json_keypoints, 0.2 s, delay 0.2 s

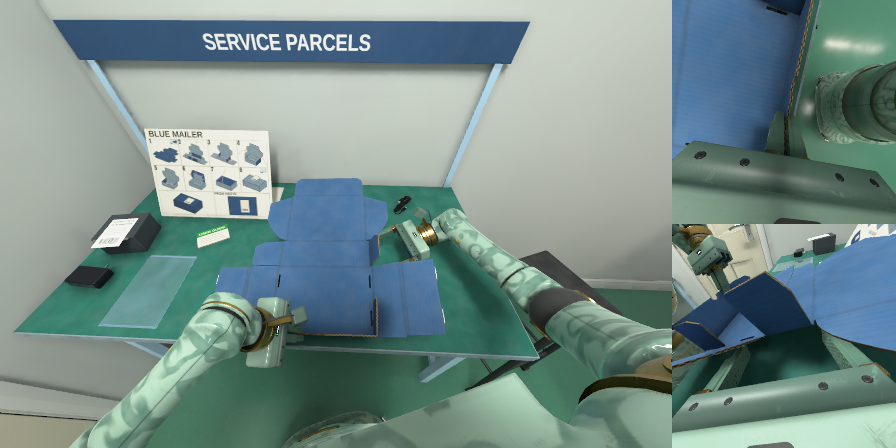R 470 -239 71, 3 94 -34, 100 -3 1, 101. L 321 16 65, 11 -44 -89, -92 29 -25, 3. Base. Head -15 46. Camera 139 -22 586, 67 -18 -72, -26 -96 0
{"right": {"points": [465.7, -352.4, 111.2, 409.2, -237.5, 70.3, 530.3, -241.4, 71.5]}, "left": {"points": [307.4, 68.2, 172.3, 310.0, 19.0, 62.2, 331.3, 12.4, 68.1]}, "base": [0.0, 0.0, 0.000], "head": [-0.268, 0.806]}

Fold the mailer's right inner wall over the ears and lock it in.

{"right": {"points": [432.0, -342.5, 123.3, 393.6, -221.5, 95.8, 492.4, -231.0, 95.4]}, "left": {"points": [330.3, 57.5, 171.7, 318.4, 16.7, 59.0, 337.4, 10.8, 61.0]}}
